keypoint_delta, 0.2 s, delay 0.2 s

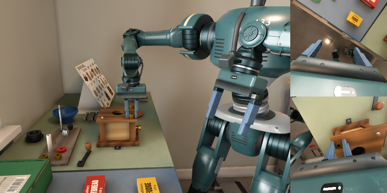R -53 315 836, 0 100 0, -100 0 -3, 23. L 198 212 513, -29 95 -12, -39 0 92, 102. Base. Camera 444, 0 28 96, 100 0 0

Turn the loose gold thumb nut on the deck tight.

R500500501477500470520500528 L500500500 B500500500
